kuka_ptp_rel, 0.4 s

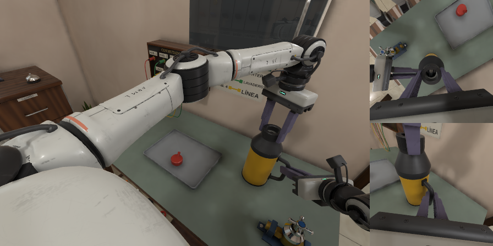R joints 62 14 -79 70 -123 30 8, 640 101 113, 51 64 -57, 78 -63 -1, 13. L joints 94 16 -87 43 -90 96 -168, 626 189 236, -1 0 -100, 25 97 0, 59. Torso joints 396. Base. Head 48 37. Camera 128 65 599, 53 59 -60, 74 -67 0

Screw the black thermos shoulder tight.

R: PTP_REL {A1 0.00, A2 0.00, A3 0.00, A4 0.03, A5 -0.05, A6 0.02, A7 0.05}
R: GRIP(0.0)
L: PTP_REL {A1 0.00, A2 0.06, A3 0.01, A4 0.07, A5 0.02, A6 -0.01, A7 4.73}
L: GRIP(71.3)
